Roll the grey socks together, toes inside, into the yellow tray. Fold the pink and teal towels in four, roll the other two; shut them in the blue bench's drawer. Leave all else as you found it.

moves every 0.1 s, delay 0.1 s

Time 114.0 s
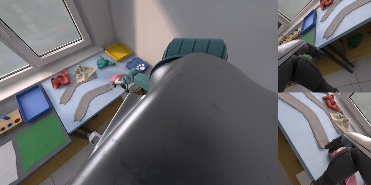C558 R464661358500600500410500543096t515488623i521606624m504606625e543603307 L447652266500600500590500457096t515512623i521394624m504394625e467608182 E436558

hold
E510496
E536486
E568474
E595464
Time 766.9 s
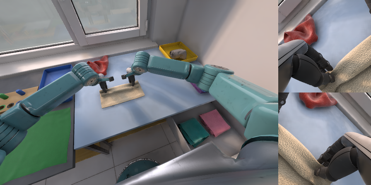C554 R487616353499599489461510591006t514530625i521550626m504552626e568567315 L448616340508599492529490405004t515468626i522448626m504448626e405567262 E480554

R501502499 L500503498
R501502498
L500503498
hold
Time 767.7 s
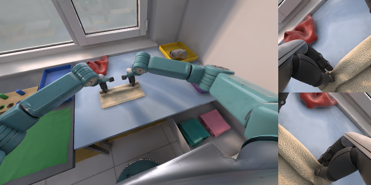C554 R487616352499599489461510591006t514531625i521551626m504552626e568567315 L448615339508599492529490405004t515467626i522448626m504448626e405567262 E480554

hold
R500501503501500501500 L499502502501500501500
R498500507503500501500 L497501506503500501500
R496498510505500502500 L496499510506500502500
R495497511508500503500e501499501 L496497511508500503500
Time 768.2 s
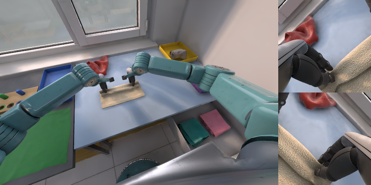C554 R487615352498599490460509591006t514530625i521550626m504552626e568567315 L448615339507599493529491405004t515468626i522448626m504448626e405567262 E480554

R498495505512501505500 L498495505512500504500
R501493498515500506500 L501493498515500505500
R503493493516500507500 L502492493517500505500
R504494492516500507500 L503494492517500505500
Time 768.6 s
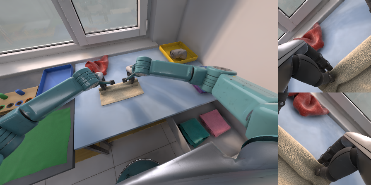C554 R486613355492599507461491591005t514531625i521551626m504552626e572568313 L447613342502599510529509405004t515467626i522448626m504448626e403568260 E480554

R504496490516500507500 L503496491517500505500e493509487
R504497489516500507500 L504497489517500505500
R504498488516500507500 L504498487517500505500
R505499487516500507500 L505500486517500505500
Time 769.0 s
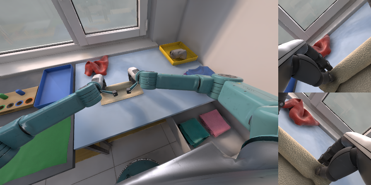C554 R487611353483595527463469587005t514532625i521551626m504553626e578573308 L448611340495595531528531409004t515466625i522448626m504448626e400573254 E480554

R506501486516500507500e512513485 L505501486516500505500
R506502484516500507500 L506501485516500505500
R506503483515500506500 L506503483515500505500e502513488
R506504482513500505500 L506505482513500504500e503512489
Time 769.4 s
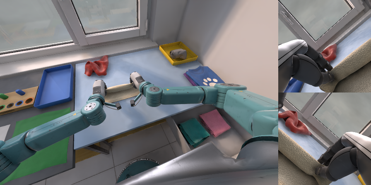C554 R489610347473582550468443576004t514533624i521551626m504553627e584579302 L450610334488582556524557421003t515466625i523448626m504448626e400580247 E480554

R507506483510500504500 L507506482511500503500e503511489
R506507484508500503500 L506507483508500503500
R504508488505500502500 L505508488505500502500
R502508493 L502508494
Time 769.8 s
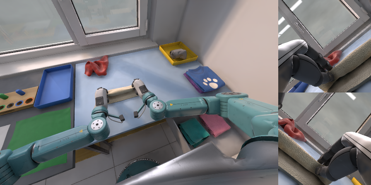C554 R491612340468572562471430566004t514533624i521551626m504553627e587584295 L453612327485572568521570431003t515466625i523448626m504448626e401584243 E480554

R501505497 L501505498
L500502499
hold
hold
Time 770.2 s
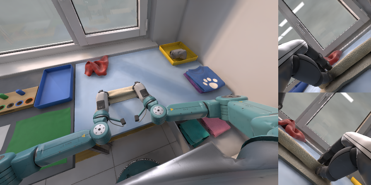C554 R492614338467570563472429565004t515533624i521551626m504553627e587585294 L453614325484570569520571433003t515465625i523448626m504448626e402586242 E480554

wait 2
R501500500494500498500t502514496i500489496m501494497 L500500499494500498500t501483494i498510496m501505497
R501500499489500495500t501506498i500500499m500502498 L500500499488500496500t501493497i498501498m500497498
R501499499487500494500t500497500i500511500m500511500 L500499499486500496500t500504499i499490500m500489500
R501500499487500494500t500495500i499515499m500512499 L501499498486500496500t500507499i499486500m500488499
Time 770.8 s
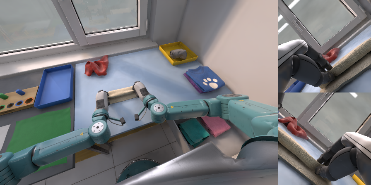C554 R492614338469576557470435570005t515533624i522551626m504554626e588584295 L453614325486576563522565427004t515465625i522447626m504446626e401585242 E480554

R502499498486500494500t500494500i500514499m500511499e498489512 L501499498486500496500t500508500i499488499m500489500e497491508
R501498498486500494500i500511498m500505499 L501499498486500496500m500495500
R501499498486500494500t500497500i500503500 L500498499486500496500t500502500i500498499
R500499498487500495500t500499500i500499500 L501498498486500496500i500501500
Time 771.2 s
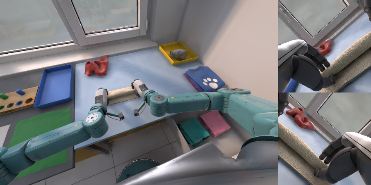C554 R493614336477588541465453581024t515528624i521567625m504567625e587580299 L454614323491588546526547416024t515472624i521433625m504433625e400582245 E480554

R500499499487500494500 L501499499486500496500
R500499499486500494500 L500500499486500495500
R501499499486500494500 L500499499486500495500
R501499499487500495500m500499500 L500499499487500496500e500491510
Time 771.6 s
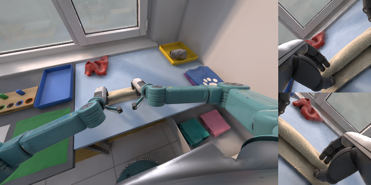C554 R493614335484596523462473588025t515527624i521567625m504567625e584577303 L454614322497596527528527408024t515473624i521433625m504433626e400579248 E480554

R500500499492500497500 L500500499491500498500
hold
hold
Li501500500
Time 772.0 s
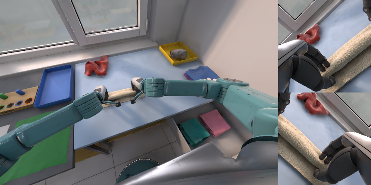C554 R494614334489599511461486591025t515527624i521567625m504566625e583575306 L454614321500599515529514405024t515473624i521434625m504433626e400576250 E480554

Ri500499500 Lm500501499
R500498501498500499500
R499493502495500498500
R498488506491500496500e491487512 Li500500501
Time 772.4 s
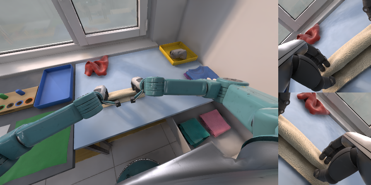C554 R494613334490599509461488591024t515527624i521566625m504566625e582574306 L454614321500599515529514405024t515473624i522434625m504434625e400576250 E480554

R497485510487501494500e486483515 L500501500499500499500
R495486515485500493500e481483516
R492490519485500493500 L500501501499500500500m501500501
R491495522485500494500 L500501501498500500500
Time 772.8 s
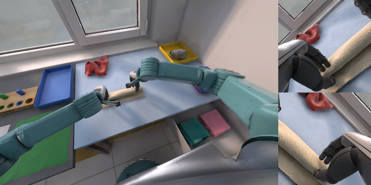C554 R492608338499600490461508592024t515527624i521566625m504566625e577569312 L454614321501599514529513405024t515473624i522434626m504434625e399576250 E480554

R491500524485500494500 L500501501
R492503521487500494500 L500501500499500499500i499500499
R494505516490500496500
R496505510494500498500 L500501500m499500500
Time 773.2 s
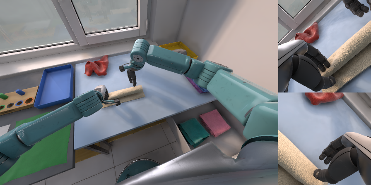C554 R489608346507595470462531587024t515527624i521566625m504566625e565564316 L454614321502599512529511405024t515473624i521434625m505434625e400576251 E480554

hold
hold
hold
R501502498501500500500
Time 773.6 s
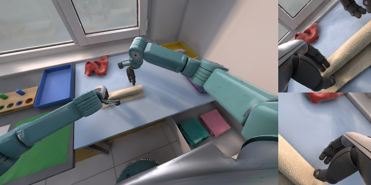C554 R489609348508594466463534586024t515527624i521566625m504566625e562564317 L454614321502599512529511405024t515473624i521434625m504434625e400576251 E480554

R502504495502500501500 Lm500499500
R503507492504500502500
R504508491506500502500 Li501500500
R504510491509500503500
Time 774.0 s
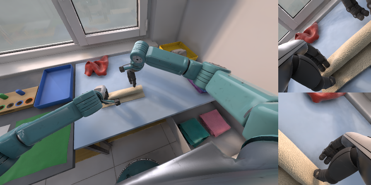C554 R489610346507595469462531587024t515527624i521566625m504566625e564565316 L454614321502599512529511405024t515473624i521434625m504434625e400576251 E480554

R503512493511500505500 Li501500501
R502511495510500505500
R501508497508500504500
Lm500500501
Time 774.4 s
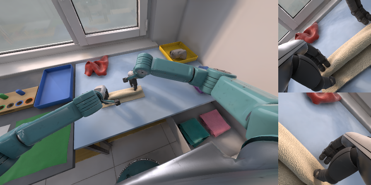C554 R490615344500599485461514591024t515527624i521566625m504566625e571569313 L454614321502599512529511405024t515473624i522434626m504434625e400576251 E480554

Rt500501500 Li500499500
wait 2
Rt500504500i500496500m500496500 Li499500500
R500503499
Rt500504500i500495500m500495500
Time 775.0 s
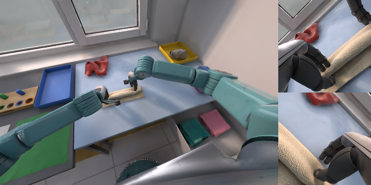C554 R490615344499599487461512591022t515528624i521565625m504565625e572570312 L454614321502599512529511405024t515473624i521434626m504434626e400576251 E480554

Rt500504500i500495500m500495500
Rt500504500i500495500m500495500 Li500500499
Rt500504500i500495500m500495500
Rt500505500i500494500m500495500 Lm500499499
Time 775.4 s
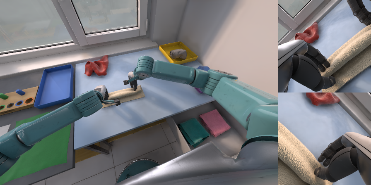C554 R490615343499599487461512591013t515531625i521559626m504559625e572570312 L454614321502599512529511405024t515473624i521434626m504434626e400576251 E480554

Rt500504500i500494500m500495500
Rt500501499i500493499m500495500
Rt500501499i500492499m500495500
Ri500493498m500494500 Li501500501
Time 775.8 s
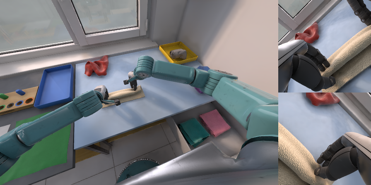C554 R490615344499599487461512591008t515531625i521554626m504553626e572570312 L454614321502599512529511405024t515473624i521434625m504433625e400576251 E480554

Rm500495500 Lm501500501
Rt500509498m500499499
Rt501515496i499493497m501498498 Lm500500501
Rt501519495i498490496m501497497
